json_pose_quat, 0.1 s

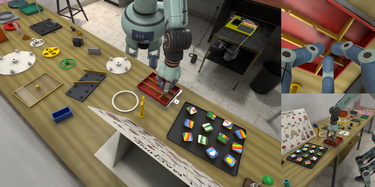R 521 147 45, 0 0 -100, 55 83 0, 13, tips 0 -15 146, 12 7 146, -12 7 146. Base. Camera 1027 61 609, -63 -3 -78, -10 99 4
{"arm": {"position": [0.521, 0.147, 0.045], "rotation": [0.001, 0.288, 0.958, -0.002], "gripper": 0.013, "thumb": [0.000, -0.015, 0.146], "index": [0.012, 0.007, 0.146], "middle": [-0.012, 0.007, 0.146]}, "base": [0.000, 0.000, 0.000]}

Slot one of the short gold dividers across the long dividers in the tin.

{"arm": {"position": [0.521, 0.147, 0.039], "thumb": [0.000, -0.014, 0.146], "middle": [-0.012, 0.007, 0.147]}}
